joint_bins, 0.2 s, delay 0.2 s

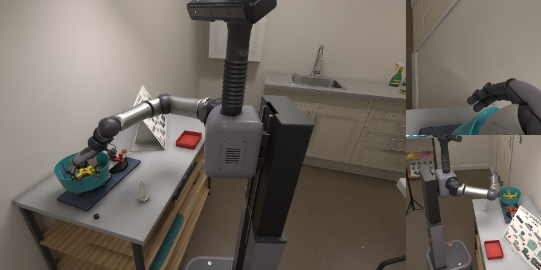R joints 83 38 94 103 -123 -61 46, 545 -2 168, 3 2 -100, 90 43 4, 55, tips 12 6 105, 20 74 106, 6 73 105, -9 34 55. Torso joints 792. Base. Camera 136 623 688, 0 -88 -47, -100 -1 3

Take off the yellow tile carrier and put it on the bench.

125 132 132 105 144 134 97 177 128 128 128 128 128 128 128 128 128 128 128 128 130 128 128 128
